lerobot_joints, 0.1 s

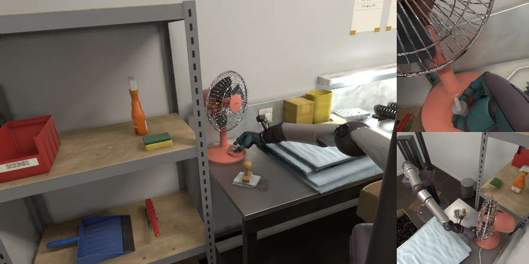R joints -30 92 37 19 29 35 -18, 618 615 850, -42 70 -59, 84 54 4, 15, tips 15 24 124, 15 64 125, 6 44 71, -10 40 62, -21 40 56. Torso joints 654. Camera -401 252 1382, 82 44 -38, 44 -89 -8
{"j1.pos": -30.2, "j2.pos": 91.7, "j3.pos": 37.1, "j4.pos": 19.2, "j5.pos": 29.2, "j6.pos": 35.1, "j7.pos": -17.7, "grip.pos": 16, "thumb_x.pos": 15.3, "thumb_y.pos": 24.1, "thumb_z.pos": 124.2, "index_x.pos": 15.5, "index_y.pos": 64.3, "index_z.pos": 125.2, "middle_x.pos": 6.4, "middle_y.pos": 43.9, "middle_z.pos": 70.7, "ring_x.pos": -10.1, "ring_y.pos": 39.8, "ring_z.pos": 62.1, "little_x.pos": -21.3, "little_y.pos": 39.9, "little_z.pos": 56.0, "t1.pos": 654.4}

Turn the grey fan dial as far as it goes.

{"j1.pos": -28.2, "j2.pos": 88.4, "j3.pos": 37.6, "j4.pos": 27.5, "j5.pos": 29.9, "j6.pos": 28.2, "j7.pos": -18.1, "grip.pos": 0, "thumb_x.pos": 16.1, "thumb_y.pos": 34.7, "thumb_z.pos": 122.2, "index_x.pos": 16.4, "index_y.pos": 52.4, "index_z.pos": 122.2, "middle_x.pos": 6.4, "middle_y.pos": 43.9, "middle_z.pos": 67.6, "ring_x.pos": -10.1, "ring_y.pos": 39.8, "ring_z.pos": 59.1, "little_x.pos": -20.3, "little_y.pos": 40.9, "little_z.pos": 54.0, "t1.pos": 654.4}
